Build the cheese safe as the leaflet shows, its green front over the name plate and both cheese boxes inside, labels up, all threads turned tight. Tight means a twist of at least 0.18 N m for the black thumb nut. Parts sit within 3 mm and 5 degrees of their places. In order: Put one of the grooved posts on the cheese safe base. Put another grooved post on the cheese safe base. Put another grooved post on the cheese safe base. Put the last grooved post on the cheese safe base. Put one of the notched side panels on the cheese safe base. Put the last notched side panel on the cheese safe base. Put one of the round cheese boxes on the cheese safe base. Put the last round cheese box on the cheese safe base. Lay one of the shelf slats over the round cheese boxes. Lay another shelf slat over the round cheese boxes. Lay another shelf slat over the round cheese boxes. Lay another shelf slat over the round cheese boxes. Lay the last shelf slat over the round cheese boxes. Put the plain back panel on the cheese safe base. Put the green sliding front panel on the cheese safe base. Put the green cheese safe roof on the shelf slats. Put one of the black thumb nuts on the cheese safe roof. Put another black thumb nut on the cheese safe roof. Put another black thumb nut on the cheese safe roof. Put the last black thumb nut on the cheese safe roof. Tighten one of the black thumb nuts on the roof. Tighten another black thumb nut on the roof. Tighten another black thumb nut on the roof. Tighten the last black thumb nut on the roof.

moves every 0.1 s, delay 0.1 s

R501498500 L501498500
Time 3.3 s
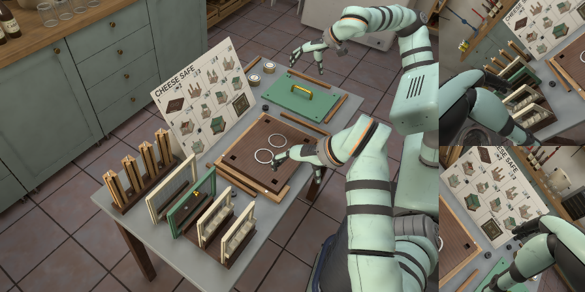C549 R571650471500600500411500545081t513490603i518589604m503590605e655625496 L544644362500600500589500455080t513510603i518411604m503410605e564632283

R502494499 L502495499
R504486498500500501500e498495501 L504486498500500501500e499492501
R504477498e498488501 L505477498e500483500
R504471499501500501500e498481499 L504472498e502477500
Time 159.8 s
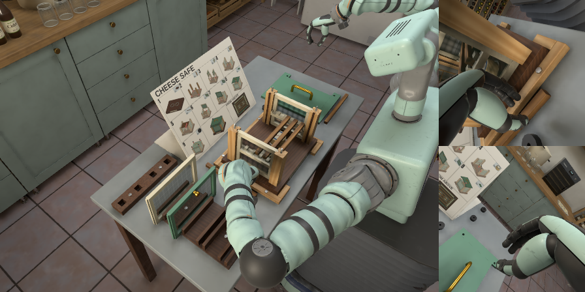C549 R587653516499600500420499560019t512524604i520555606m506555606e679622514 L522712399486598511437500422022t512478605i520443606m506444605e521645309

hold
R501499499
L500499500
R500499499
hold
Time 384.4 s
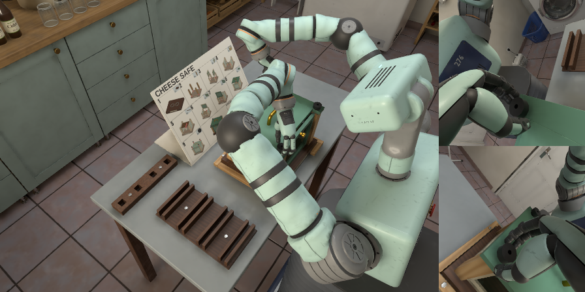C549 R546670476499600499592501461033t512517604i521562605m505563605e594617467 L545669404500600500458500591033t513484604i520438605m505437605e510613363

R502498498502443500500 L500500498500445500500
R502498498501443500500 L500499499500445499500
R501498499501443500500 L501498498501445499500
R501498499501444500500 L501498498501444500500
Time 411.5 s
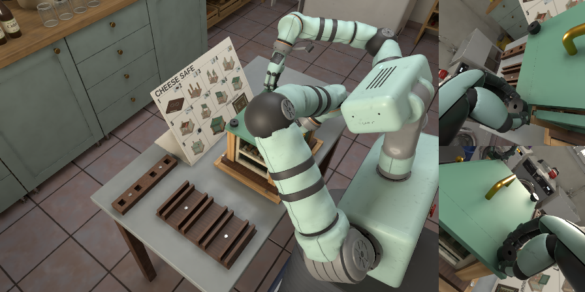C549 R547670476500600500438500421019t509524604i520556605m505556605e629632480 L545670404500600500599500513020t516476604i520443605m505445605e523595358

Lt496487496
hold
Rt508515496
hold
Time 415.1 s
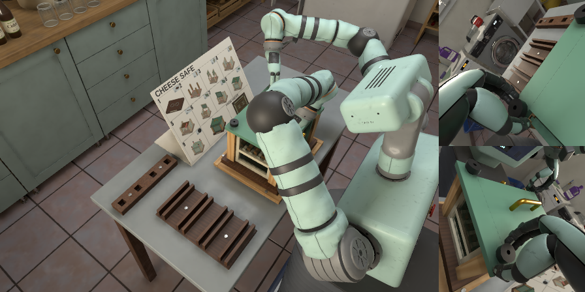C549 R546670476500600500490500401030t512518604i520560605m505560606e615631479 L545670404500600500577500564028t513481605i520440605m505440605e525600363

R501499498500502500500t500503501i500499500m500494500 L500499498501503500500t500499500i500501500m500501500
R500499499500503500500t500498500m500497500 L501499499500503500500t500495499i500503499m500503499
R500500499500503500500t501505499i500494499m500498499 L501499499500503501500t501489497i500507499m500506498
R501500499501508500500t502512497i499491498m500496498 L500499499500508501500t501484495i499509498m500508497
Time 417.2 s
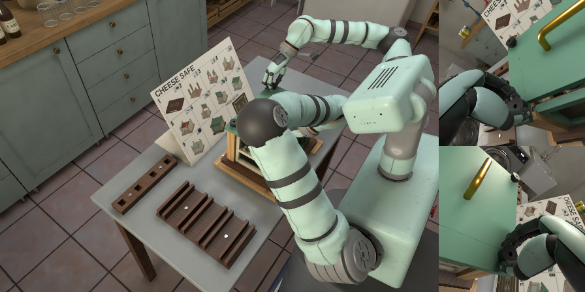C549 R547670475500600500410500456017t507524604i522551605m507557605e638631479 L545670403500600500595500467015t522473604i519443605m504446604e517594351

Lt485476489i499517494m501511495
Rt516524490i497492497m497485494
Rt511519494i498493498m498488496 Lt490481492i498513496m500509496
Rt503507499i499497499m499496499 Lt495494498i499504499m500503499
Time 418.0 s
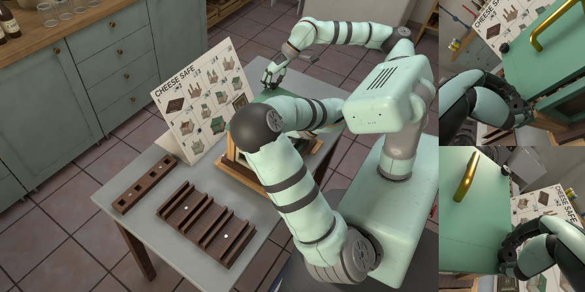C549 R546670475500600500407500464022t507522604i522554605m507559606e640630478 L545670404500600500592500460018t524474603i521442605m503445605e516594350

Rt501494500i500505500m500505500 Lt498507500i500494500m501494500
Rt503494500i499507500m499504500 Lt494508501i500495500m501493500
Rt504496501i499507500m499502500 Lt492507501i500498500m501493500
Rt504498501i498504500m498500500 Lt493504501m501498501
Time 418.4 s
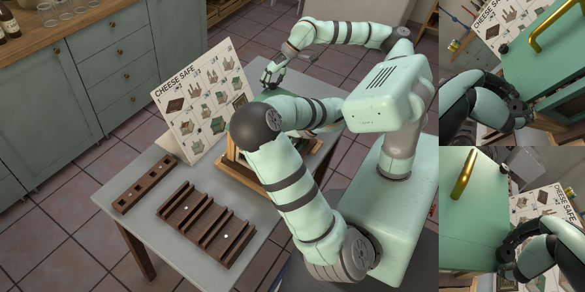C549 R546670476500600500407500464031t508518604i522559605m507563605e640630478 L545670404500600500591499459029t521480604i521437605m504440605e516594350

Ri499501500 Lt495502500m501500500
R500497498t502500500
R500496499 L500497498
R500490499 L500490498t499500500e498500497
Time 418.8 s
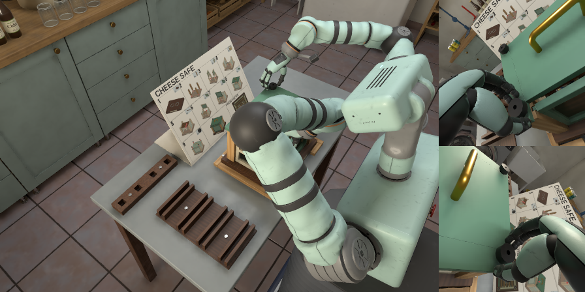C549 R546670476500600500407500464035t512516605i520563605m505563605e640630478 L545670404500600500591499459034t514484604i521437605m505437605e516594350

R501481499 L500481498
R505474503 L496475494
R509470508 L492471487
R514467516 L487468480
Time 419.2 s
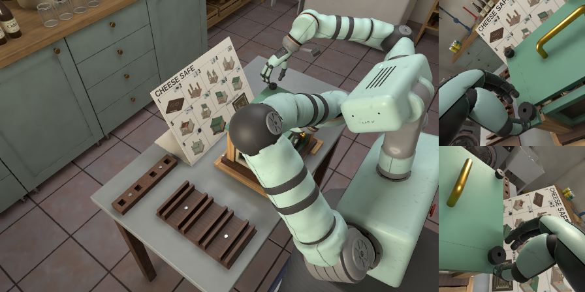C549 R547663477500600500407500464035t512516604i520563605m505563605e640628478 L544663403500600500591499459034t513484604i521437605m505437605e515592345

R518467521 L482467476
R517472519 L483472478
R513478514 L488479482
R507487508 L493488490
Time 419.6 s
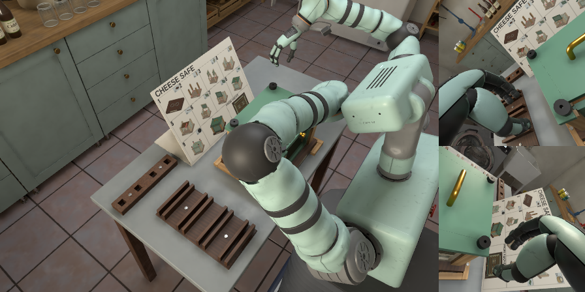C549 R554650485499600500407499464035t512516604i520563605m505563605e642626477 L538650394501600500591499459034t513484604i521437605m505437605e512588329

L498495496
hold
hold
hold
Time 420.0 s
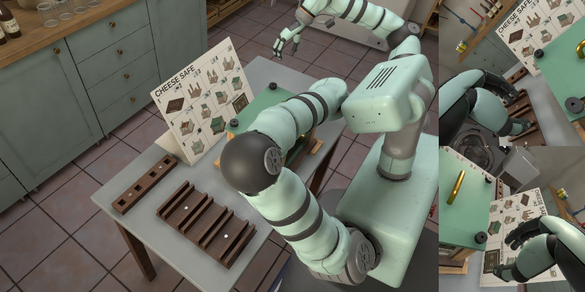C549 R556647488500600500407500464035t512516604i520563605m505563605e642625476 L536647392501600500591499459034t513484604i521437605m505437605e512587325

hold
hold
hold
hold
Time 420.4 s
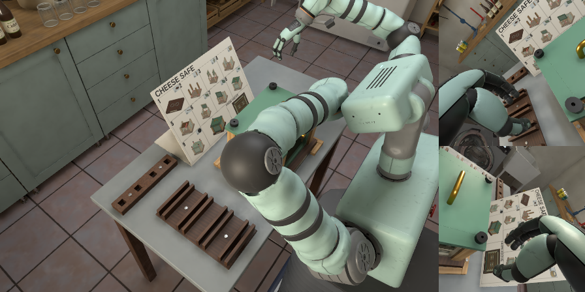C549 R556647488500600500407500464035t512516604i520563605m505563605e642625476 L536647392500600500591499459034t513484604i521437605m505437605e512587325

hold
hold
hold
hold
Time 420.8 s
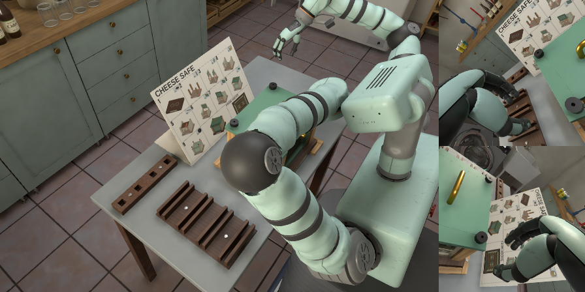C549 R556647488500600500407500464035t512516604i520563605m505563605e642625476 L536647392500600500591499459034t513484604i521437605m505437605e512587325

hold
hold
hold
hold
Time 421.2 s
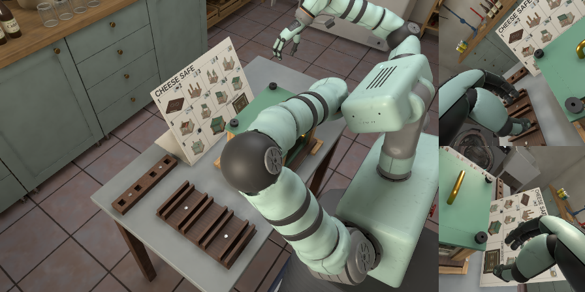C549 R556647488500600500407500464035t512516604i520563605m505563605e642625476 L536647392500600500591499459034t513484604i521437605m505437605e512587325

done
